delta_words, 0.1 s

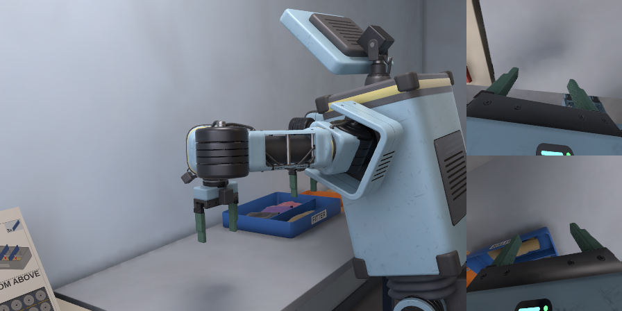R 218 357 1622, -1 100 -1, -69 -1 -72, 98. L -55 360 1206, -1 100 1, 69 0 73, 99. Base. Camera 534, -1 14 99, 100 5 0

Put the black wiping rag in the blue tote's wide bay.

R right 13 up 2 near 35 tipaway 0 open 6 L right 10 up 4 near 4 cw 1 open 5 B500500500
